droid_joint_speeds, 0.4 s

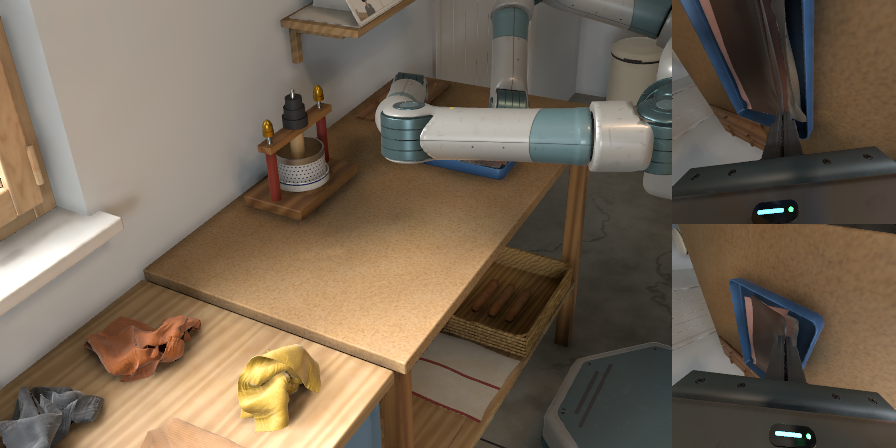R joints 106 -3 -119 115 -97 97 -73, 517 -51 41, 41 -52 -75, 0 82 -57, 2. L joints 90 24 -101 91 82 -41 77, 717 -49 39, 31 -54 -78, 0 82 -57, 2. Torso joints 599. Base. Camera -171 1579 990, 48 -69 -54, -85 -53 -7

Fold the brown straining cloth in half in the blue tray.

[0.01, -0.01, 0.02, 0.00, 0.02, 0.01, -0.01, 0.86, 0.01, 0.00, 0.00, 0.00, 0.01, -0.01, -0.01, 0.86, 0.000, 0.000, 0.000, 0.000]
